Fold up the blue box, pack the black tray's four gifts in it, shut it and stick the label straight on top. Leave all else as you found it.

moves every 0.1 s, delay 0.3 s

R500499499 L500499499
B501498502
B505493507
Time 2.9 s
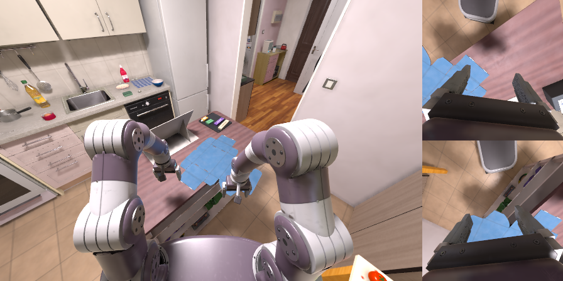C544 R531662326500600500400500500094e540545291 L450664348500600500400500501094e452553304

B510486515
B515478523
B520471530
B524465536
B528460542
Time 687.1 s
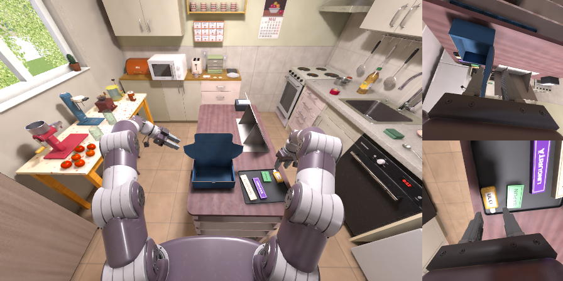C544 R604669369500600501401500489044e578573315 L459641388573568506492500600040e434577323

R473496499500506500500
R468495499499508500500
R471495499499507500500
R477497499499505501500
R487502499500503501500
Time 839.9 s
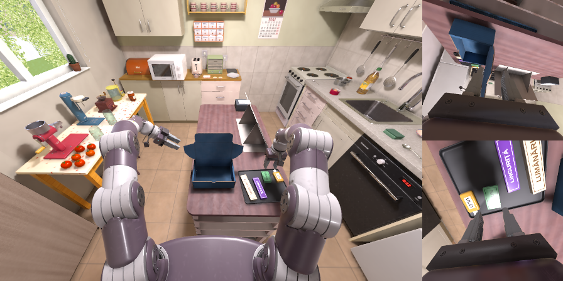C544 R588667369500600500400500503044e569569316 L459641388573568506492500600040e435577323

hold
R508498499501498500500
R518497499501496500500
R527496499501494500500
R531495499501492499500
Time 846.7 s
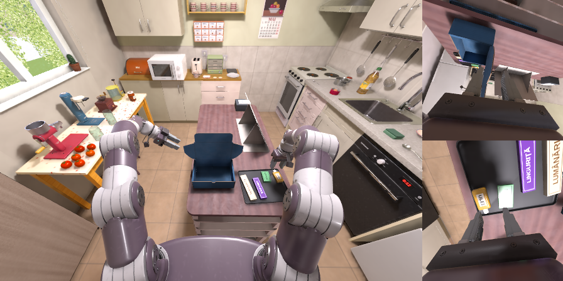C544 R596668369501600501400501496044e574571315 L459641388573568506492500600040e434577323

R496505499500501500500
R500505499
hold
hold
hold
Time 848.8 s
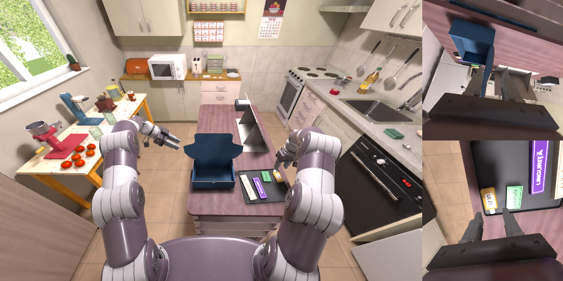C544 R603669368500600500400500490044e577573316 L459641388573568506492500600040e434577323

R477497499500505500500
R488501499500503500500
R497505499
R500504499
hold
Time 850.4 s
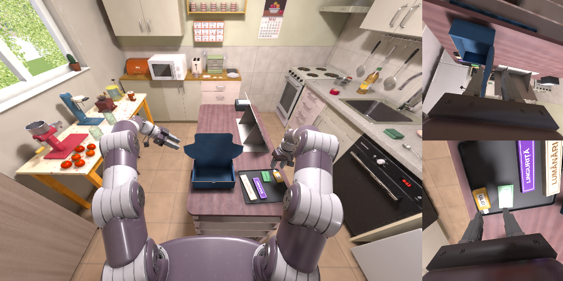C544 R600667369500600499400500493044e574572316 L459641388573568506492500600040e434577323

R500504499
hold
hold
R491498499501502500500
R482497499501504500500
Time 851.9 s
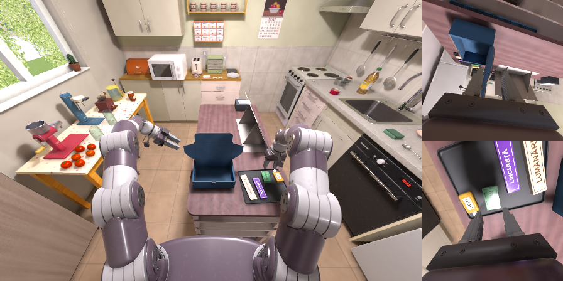C544 R588669369500600500400500503044e569570315 L459641388573568506492500600040e434577323

R508498499500498500500
R517497499500496499500
R526496499501494499500
R531495500501493500500
R529495500501493500500
R522497499501494499500
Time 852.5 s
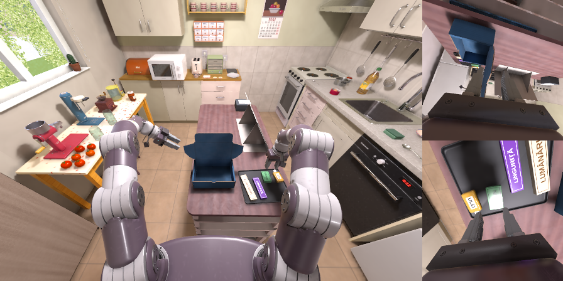C544 R592668369500600500400500500044e571570316 L459641388573568506492500600040e434577323

R512502498
R503506499
hold
hold
R500499499
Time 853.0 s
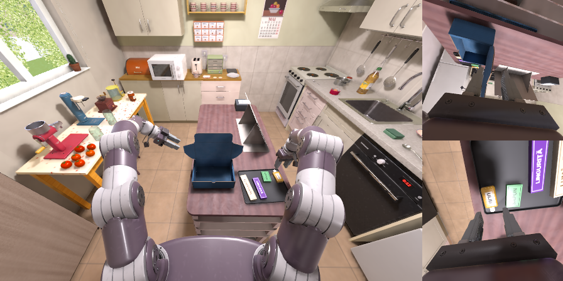C544 R604668369500600501401501489044e577573315 L459641388573568506492500600040e434577323

hold
R499499499
R492498499500502500500
R483497499500504500500
R474496499499506501500
R468495498499507501500
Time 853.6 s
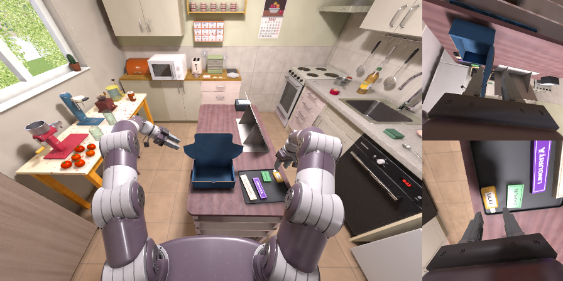C544 R604669369501600501401501490044e577573315 L459641388573568506492500600040e434577323

R470495499499507500500
R477497498499506501500
R488502498
R496506499
R500505499500500500500
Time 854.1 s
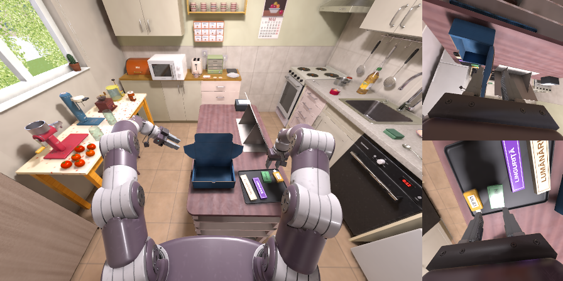C544 R590667369501600500400501501044e571570315 L459641388573568506492500600040e434577323

hold
hold
hold
R508497499500498500500
R517496499500496500500
R527496499500494500500
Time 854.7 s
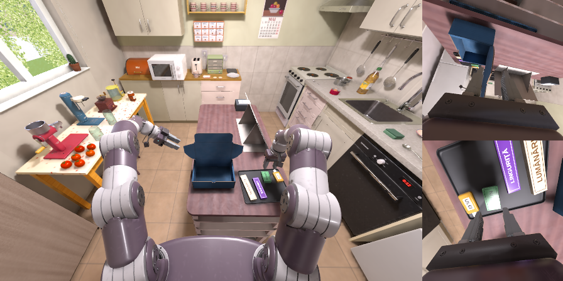C544 R588669369500600500400500503044e569570316 L459641388573568506492500600040e434577323

R531496499500492500500
R529496499501493500500
R523496499501494500500
R512501498
R503505499500499499500
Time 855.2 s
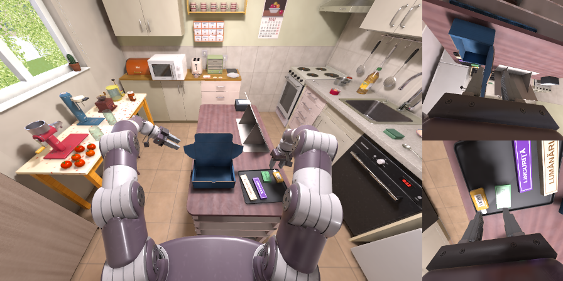C544 R598668369500600499400500494044e574572316 L459641388573568506492500600040e434577323

R500504499
R500501499
hold
hold
R491498499500502500500
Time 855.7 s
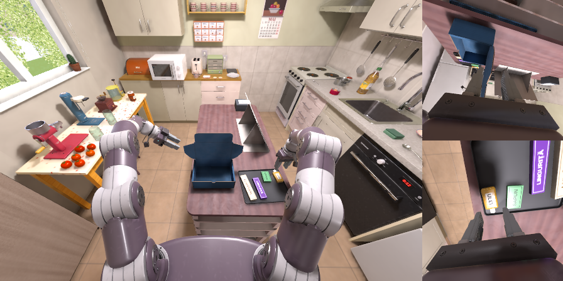C544 R604669369500600500401500489044e578574316 L459641388573568506492500600040e434577323

R482497499500504500500
R473496499500506500500
R468495499500508500500
R470495499500507500500
R477497499500505501500
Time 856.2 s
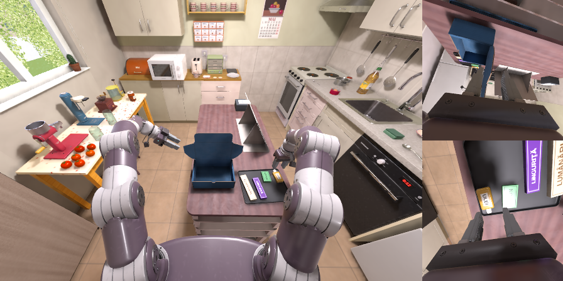C544 R599668369500600500400500493044e576573316 L459641388573568506492500600040e434577323

R488502499500503501500
R496506499
R500504499
hold
hold
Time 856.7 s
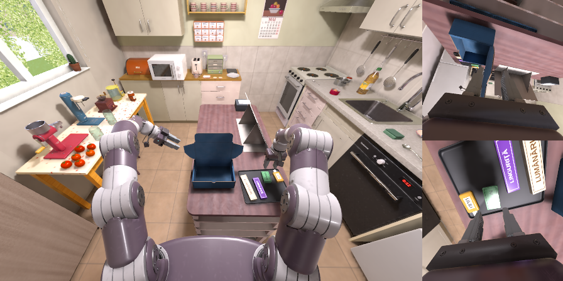C544 R588668369500600500400500503044e569569315 L459641388573568506492500600040e435577323

hold
R508498499500498500500
R517497499500496500500
R527496499501494499500
R531496499501493499500
R529496499501493499500
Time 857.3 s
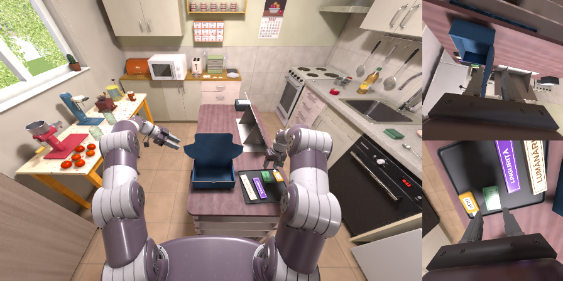C544 R589668369500600500400500501044e570570316 L459641388573568506492500600040e434577323

R523497499501494499500
R512501499
R503506499
R500504499
hold
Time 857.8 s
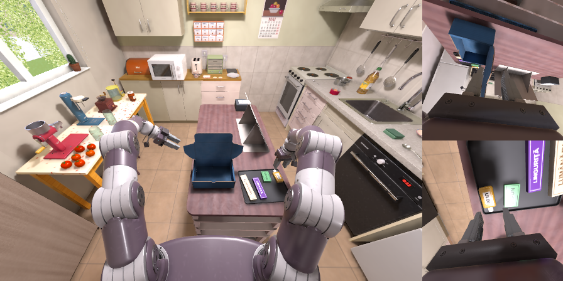C544 R603667369501600501401501490044e577572315 L459641388573568506492500600040e434577323

hold
R491498498500502500500
R482497498500504501500
R474496499500506501500
R469496499499508501500
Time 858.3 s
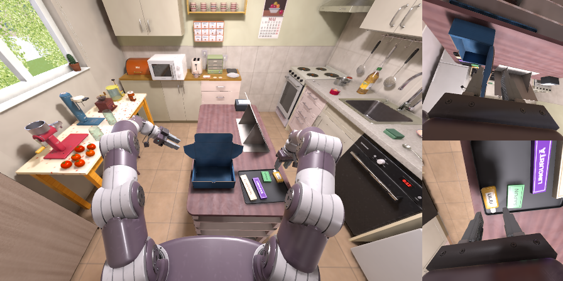C544 R604669369501600501401501489044e577573315 L459641388573568506492500600040e434577323

R471495499499507500500
R477497498499505500500
R487502498
R496505499500501501500
R500504499
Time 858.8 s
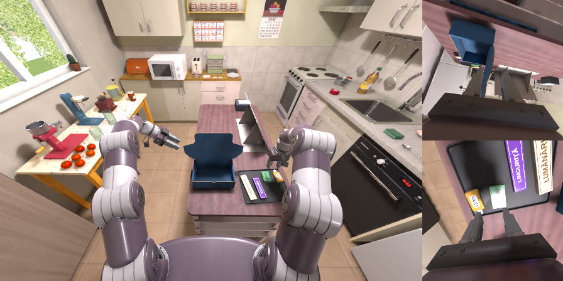C544 R591667369501600500400501500044e571570315 L459641388573568506492500600040e434577323

hold
hold
R500499499
R501499499
R508498499500498500500
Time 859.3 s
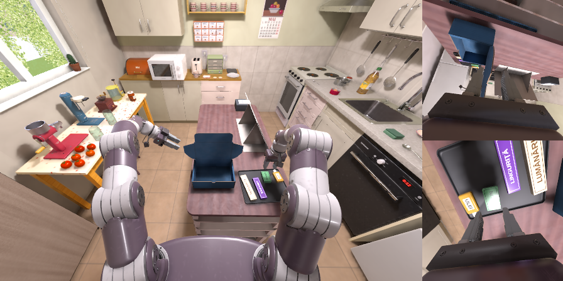C544 R588669369500600500400500503044e569570316 L459641388573568506492500600040e434577323

R517497499500496500500
R526496500500494500500
R531496500500493500500
R529496499500493500500
R522497499500494499500
R512501499
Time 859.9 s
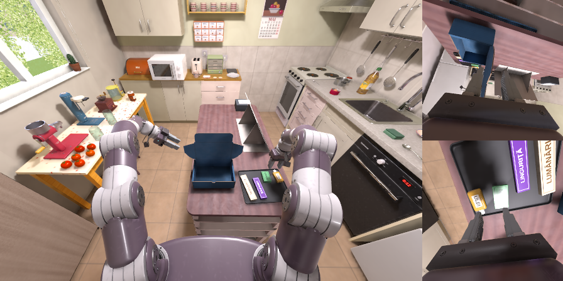C544 R596668369500600500400500496044e573571316 L459641388573568506492500600040e434577323

R503504499
R499504499501500500500
hold
R500499499
hold
